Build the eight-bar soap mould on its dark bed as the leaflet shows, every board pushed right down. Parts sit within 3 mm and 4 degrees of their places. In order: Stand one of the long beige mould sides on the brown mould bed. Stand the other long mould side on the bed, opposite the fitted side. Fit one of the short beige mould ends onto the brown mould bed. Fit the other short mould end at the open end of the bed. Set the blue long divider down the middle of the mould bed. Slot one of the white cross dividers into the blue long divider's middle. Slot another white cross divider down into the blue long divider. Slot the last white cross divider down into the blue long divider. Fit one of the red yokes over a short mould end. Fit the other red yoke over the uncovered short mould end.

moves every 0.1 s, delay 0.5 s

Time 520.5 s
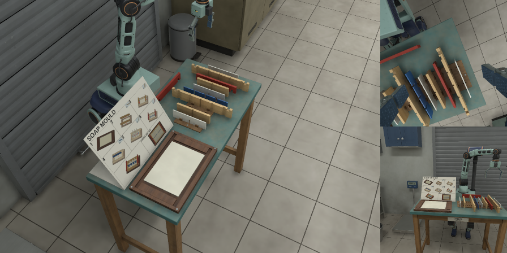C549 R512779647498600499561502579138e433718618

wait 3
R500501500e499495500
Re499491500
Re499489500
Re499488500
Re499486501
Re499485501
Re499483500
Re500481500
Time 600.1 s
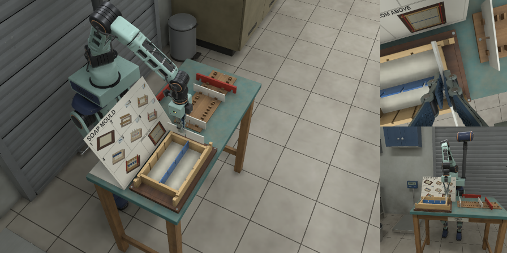C549 R486812515500600501547499588003e424689541

R497504493
hold
hold
hold
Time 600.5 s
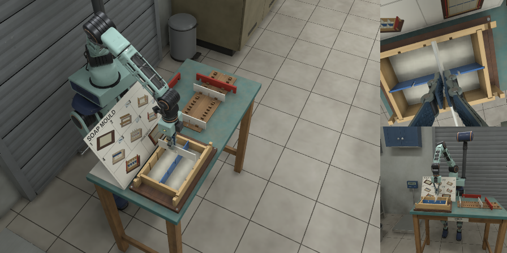C549 R477813493500600501547499588003e419693533

R501502500
R501505500500500501500
R501505500
R500504500
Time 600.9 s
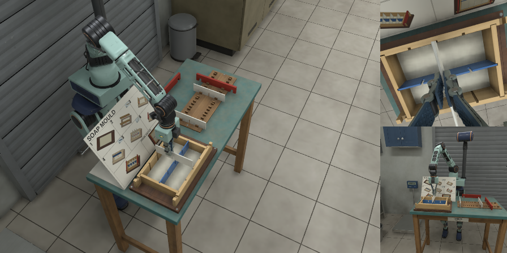C549 R475815489499600501547500588003e419695530

R500504500
R500506500
R500509500
R500511500e501506494
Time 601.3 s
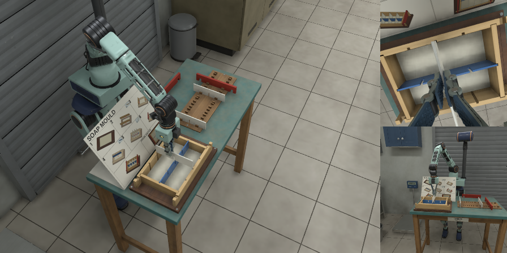C549 R475816489499600501547500588003e419695530

R500511500e501506494
R500510500e501505496
R500508500
R500508500
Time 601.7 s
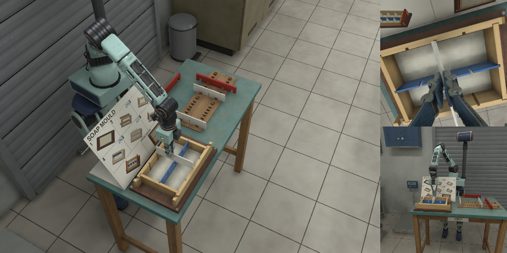C549 R475818489499600500547500588003e420696529

R500511500
R500513500
R500512500
R500510501
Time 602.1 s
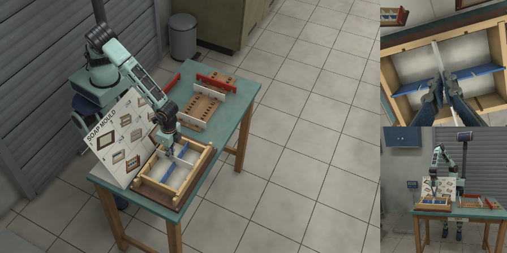C549 R475823489498600501547500588003e421699527

R500506500
R500502500
hold
hold
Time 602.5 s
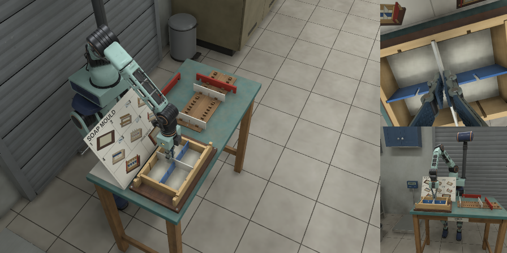C549 R475828489498600501547500588003e422701525

R500501500
R500501500500500500511
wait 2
R499499500
hold
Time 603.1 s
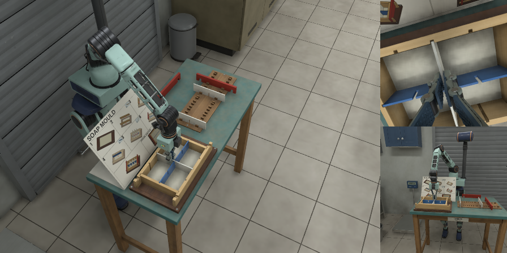C549 R476830489499600500547500588003e423702524

hold
hold
R500489500
R501477501
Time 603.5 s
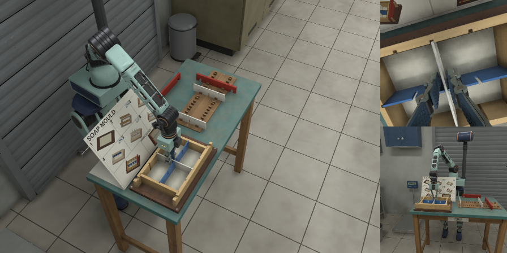C549 R476830489499600500547500588017e423702524

R503468508
R507466518
R513476535
R519488550
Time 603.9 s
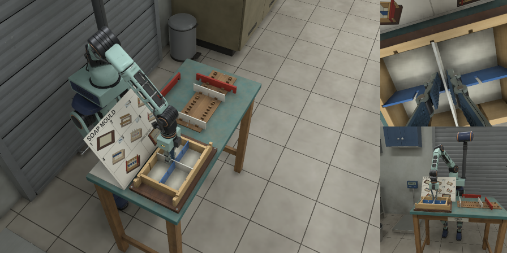C549 R475830489498600500547500588017e423702525

R521497556e511489521
R521499558e512492519
R521500557
R521500557
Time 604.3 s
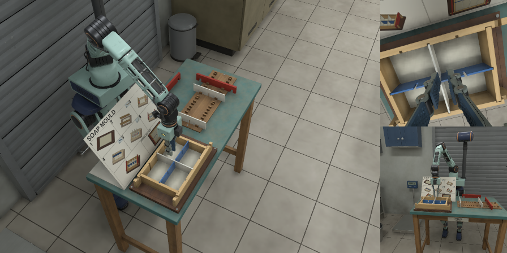C549 R478816495499600500547501588017e420695531

R521499557
R520500557
R520500557
R521500558
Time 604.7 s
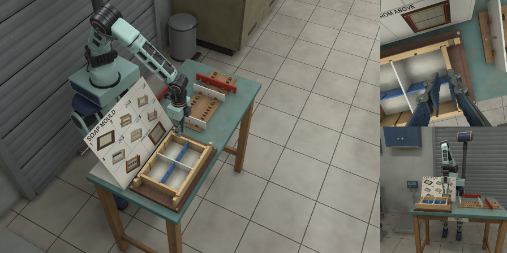C549 R487815519499600500547501588017e425689541

R521500558e518503515
R521500556
R521501557
R520503558
